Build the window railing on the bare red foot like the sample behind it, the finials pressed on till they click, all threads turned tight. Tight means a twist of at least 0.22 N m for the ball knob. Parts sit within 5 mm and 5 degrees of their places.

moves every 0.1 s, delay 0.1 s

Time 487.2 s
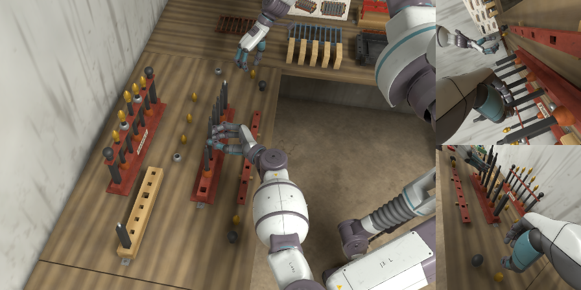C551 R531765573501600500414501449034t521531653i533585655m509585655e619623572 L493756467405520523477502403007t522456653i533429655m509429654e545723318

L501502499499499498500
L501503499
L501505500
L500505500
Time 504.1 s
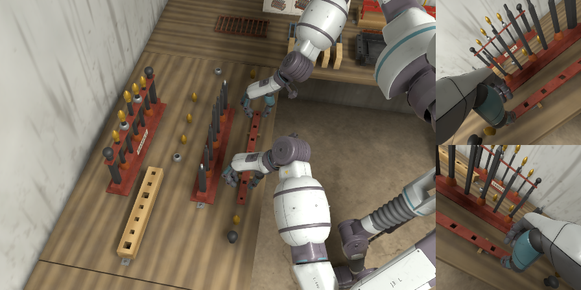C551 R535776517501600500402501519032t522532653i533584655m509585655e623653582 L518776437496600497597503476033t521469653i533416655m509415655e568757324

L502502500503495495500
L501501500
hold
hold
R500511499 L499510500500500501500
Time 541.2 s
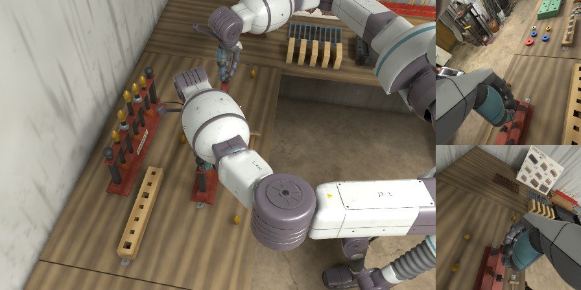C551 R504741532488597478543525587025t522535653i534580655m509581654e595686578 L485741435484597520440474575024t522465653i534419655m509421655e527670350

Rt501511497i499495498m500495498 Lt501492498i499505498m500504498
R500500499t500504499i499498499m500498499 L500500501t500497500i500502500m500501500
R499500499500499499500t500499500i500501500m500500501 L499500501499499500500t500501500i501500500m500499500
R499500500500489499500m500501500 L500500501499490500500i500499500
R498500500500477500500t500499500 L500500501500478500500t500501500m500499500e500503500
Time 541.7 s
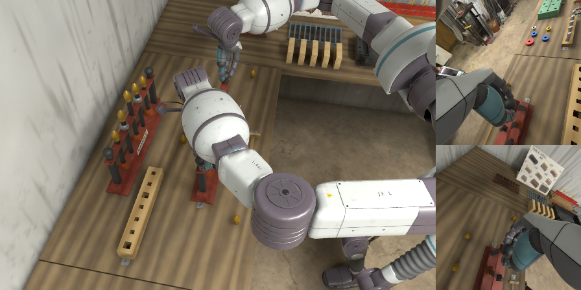C551 R504741531489597478543525587027t522534653i534581655m509582655e595687578 L485741435484597519439475575026t522465653i534418655m509420655e527670350

R499500500500463500500i500501500m500501499 L501500502501463500500t500501500i500499500m500499500
R498500500500451500500t500498500i500503500m500503500 L501500502500451500500t500503500i500497500m500498500e500509496
R498499500500445500500t500497500 L501500502500445500500t501504500i500496500m500496500
R498499500500444501500 L499499502501444500500m500496499e502507483
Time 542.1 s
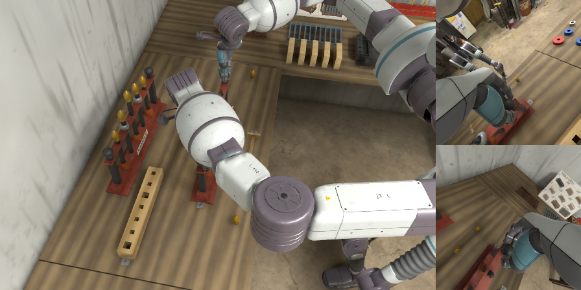C551 R504742531502597475496525597031t522533653i534583655m509584654e601680580 L485742436476597509411474537030t521467653i535416655m509417655e527673350

R498500499499445501500t500499500i500502500 L499500502501444500500t500501500i500499500m500498500
R499499499499446501500i499501500 L499500502501446500500m500499500e503502476
R499499499499449501500 L499501501502449500500i499501500
R499499499499452501500 L498500501502451501500m500501500e505497471
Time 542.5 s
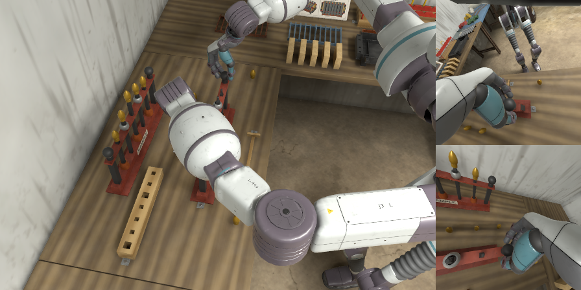C551 R504742531521597485427526563035t522531653i534586655m509586655e611667582 L485742436476596487412473461036t522470653i534414655m509414655e528675343

R499500499499454501500 L498500501502453500500
R499500499498455500500 L498500500501456500500e506491474
R499500499498457500500 L498500500501457501500e506480477
R499499498499457500500 L497499500501457501500e506474480
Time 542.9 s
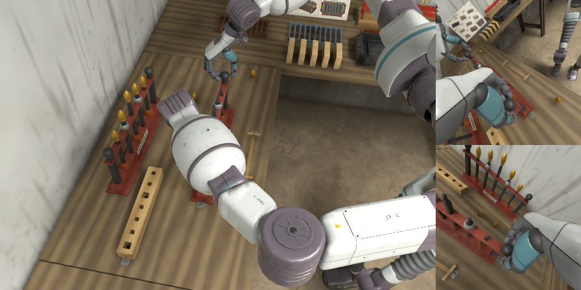C551 R504742532527596503404527495035t522531653i534586655m509586655e616661582 L484742435491596474465473410035t522470653i533414655m509415655e530670330

R500499498499457500500 L498499500502457501500
R500501498499458500500 L499501498501457501500e506477485
R500500499499458500500 L498500498501458501500
R501500499500458499500 L498500499501459501500
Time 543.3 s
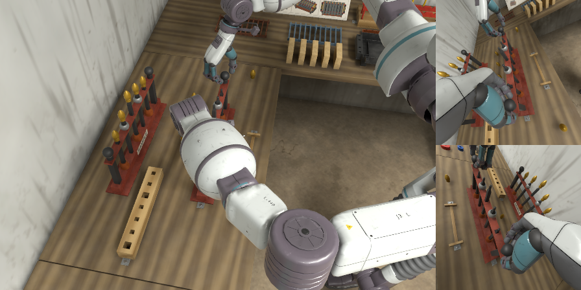C551 R504742531520596518425527439035t522531653i534586655m509586655e613665582 L484741435507596473525472407035t522470653i533414655m509415655e533660325

R501500499500459499500 L499501499501459501500e504473500
R501500499500459499500 L499499499500459501500
R502500499500458499500 L500499499500458501500e501491502
R502500499500456499500 L501500499500456501500e498515498
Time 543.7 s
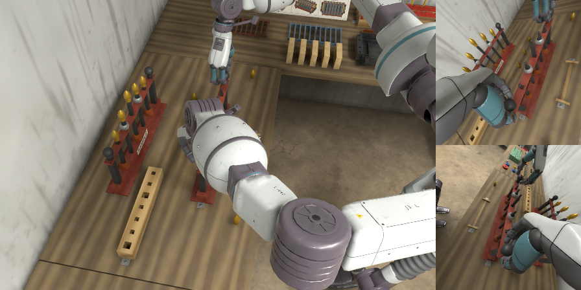C551 R504742532506596526474527407035t522531653i534586655m509586655e606674581 L484741435520596482574473438035t522470653i533414655m509415655e534652325

R501500499501454498500 L500501497500453500500
R501500499501451498500 L499500497500451500500
R502501501501449499500e475524491 L500500498500448501500
R503501502501447499500 L502501499499446501500
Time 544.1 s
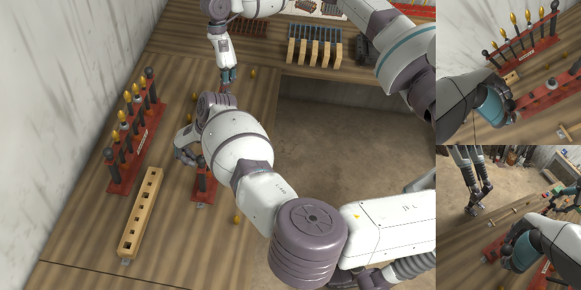C551 R503741531491596525531527409035t522531653i534586655m509586655e599682579 L484741435527596498596473491035t522470653i533414655m509415655e533655327

R503499502501445499500 L502500499499445500500e494497528
R502500501502444498500 L502501499499444500500
R501500502502444499500 L502501498499444500500e494504529
R500500501502455499500 L503501499499444499500
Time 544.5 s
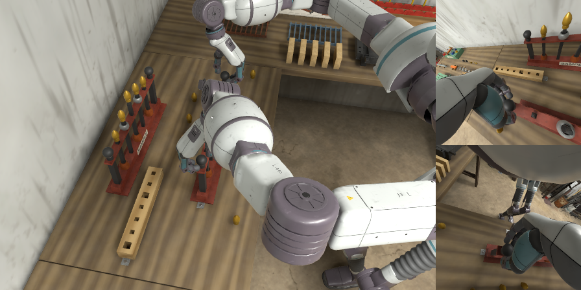C551 R504742531475596509591526468035t522531653i534586655m509586655e590690575 L485741435517597520566474570035t522470653i533414655m509415655e530655340

R501500501502476499500 L503500500499444499500e495509527
L503500501499454499500
L502499501499476499500
L501501500499493499500
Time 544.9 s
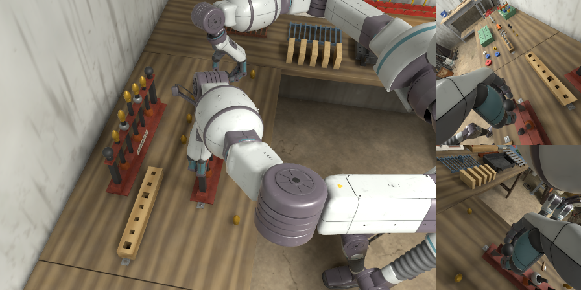C551 R504741531474597502597526498035t522531653i534586655m509586655e589691575 L484741435500597526504474596035t522470653i533414655m509415655e528658347

hold
R500499499500500500500
hold
Ri500498500m500499500 Lt500498500i500503500m500503500
